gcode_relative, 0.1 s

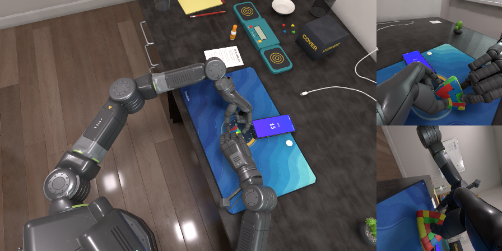R 656 215 58, 39 62 -68, -40 78 48, 20, tips 15 23 125, 15 71 126, 6 44 74, -10 40 66, -21 39 59. L 699 253 44, -30 -60 -74, -90 44 1, 24, tips 15 -20 124, 15 -74 126, 6 -44 74, -10 -41 66, -21 -39 60. Camera 414 0 801, 16 38 -91, 94 -33 2

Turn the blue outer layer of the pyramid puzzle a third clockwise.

T1 G91 G1 X1.0 Y0.9 Z-0.4 A0.0 B0.0 C0.0 S20.2
T2 G91 G1 X-1.0 Y-0.6 Z-0.4 A0.0 B0.0 C0.0 S24.3
